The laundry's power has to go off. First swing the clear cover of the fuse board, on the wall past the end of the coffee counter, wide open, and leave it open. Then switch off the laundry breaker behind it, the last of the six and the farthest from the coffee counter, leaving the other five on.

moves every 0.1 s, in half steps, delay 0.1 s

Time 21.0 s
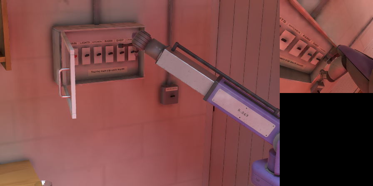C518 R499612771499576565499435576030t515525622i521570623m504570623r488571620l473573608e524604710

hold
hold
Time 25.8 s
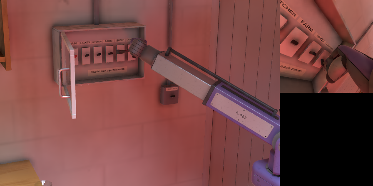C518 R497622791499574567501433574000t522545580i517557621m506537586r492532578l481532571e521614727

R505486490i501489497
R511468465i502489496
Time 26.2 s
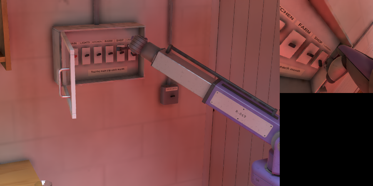C518 R499617785499576565501435576000t521545580i519545617m506537586r492532578l481532571e523608721

R529470398496480498500i499505502
R535478405494470497500
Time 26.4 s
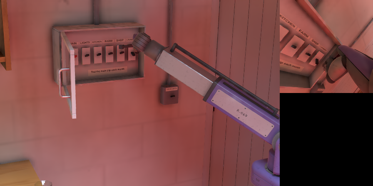C518 R501614774496576565495435576000t521545580i518547618m506537586r492532578l481532571e529606712

R536482415492464497500
R533484425492464499500
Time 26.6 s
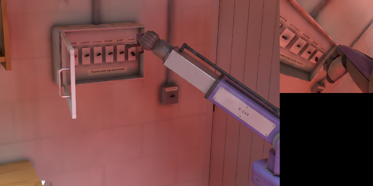C518 R505612765489578562485437576000t521545580i518550619m506537586r492532578l481532571e538604706

R530486434492466499500
R527490444494470499500
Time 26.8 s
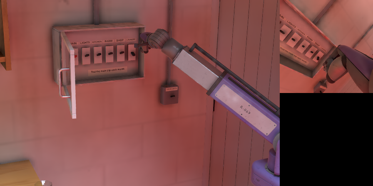C518 R507611758482579558476439576000t521545580i518550619m506537586r492532578l481532571e546602702

R520494460496478500500
R513496473496486500500
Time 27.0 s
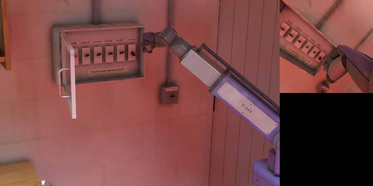C518 R509610753477580555469440574000t521545580i518550619m506537586r492532578l481532571e552601699

R505498486
hold
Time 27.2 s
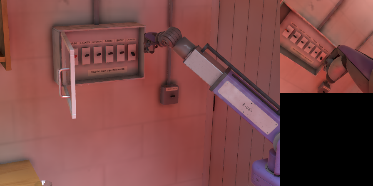C518 R510610751475581554467441574000t521545580i518550619m506537586r492532578l481532571e554601698

hold
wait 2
R502498500500498500500
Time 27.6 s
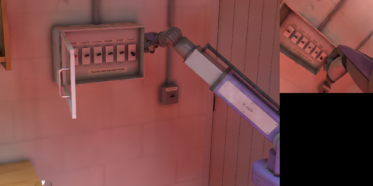C518 R510610751475581553467441574000t521545580i518550619m506537586r492532578l481532571e554601698

R502500502
R502500502500500500500
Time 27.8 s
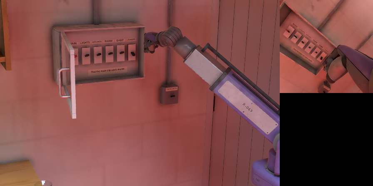C518 R510610751475581553466441574000t521545580i518550619m506537586r492532578l481532571e554601699

hold
hold
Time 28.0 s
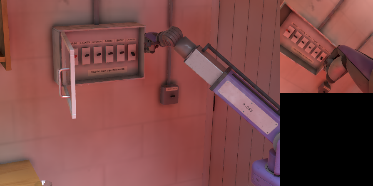C518 R510610751475581553467441574000t521545580i518550619m506537586r492532578l481532571e554601699

hold
Rt499499507i499508502m500501504r500500501
Rt497490526i499523504m498513520r499504515l499501505
Rt495466540i501541502m497533533r497520535l496512523
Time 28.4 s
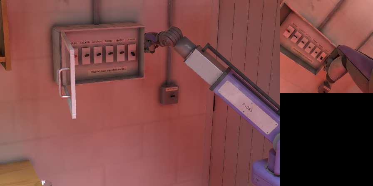C518 R510610751475581553467441574000t521545584i517554621m506537589r492532579l481532571e554601699

Rt494449534i503539499m497552531r495554541l492538534
Rt497457517i505531496m499554517r496568525l491558524
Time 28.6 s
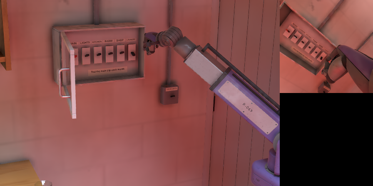C518 R510610751475581553467441574027t518527614i517581623m504557614r489542604l478538587e554601699

Rt499475502m501536504r499551507l495551507
Rt500489499m501519499r501523498l500530495
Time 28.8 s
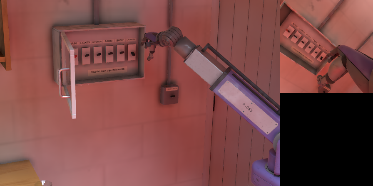C518 R510610751475581553467441574075t515501623i520596621m503586624r487579622l473567606e554601699

Rt499495499r501508498l502512495
Rr500504499l500508496
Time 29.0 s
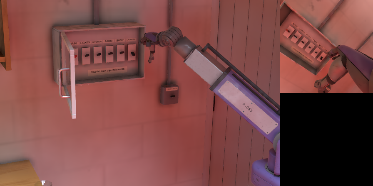C518 R510610751475581553467441574093t516491622i522603619m504604623r487602620l472595602e554601699

Rl499506497
hold
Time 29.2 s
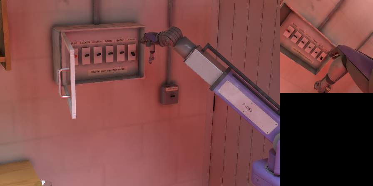C518 R510610751475581553467441574093t515490622i522603619m504605623r487605620l472599600e554601699

hold
hold
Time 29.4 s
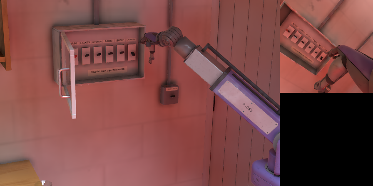C518 R510610751475581553467441574093t515490622i522603619m504605623r487606619l472602598e554601699

hold
hold
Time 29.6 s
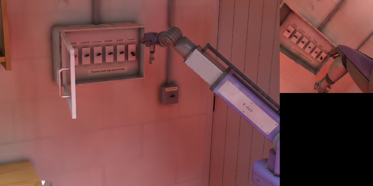C518 R510610751475581553467441574093t515490622i522603619m504605623r487606619l472602598e554601699

hold
hold
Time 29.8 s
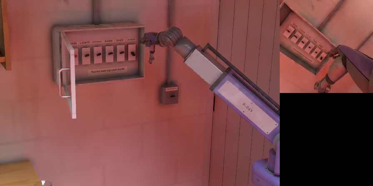C518 R510610751475581553467441574093t515490622i522603619m504605623r487606619l472602598e554601699

hold
hold
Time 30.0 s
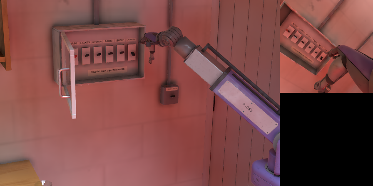C518 R510610751475581553467441574093t515490622i522603619m504605623r487606619l472602598e554601699

done
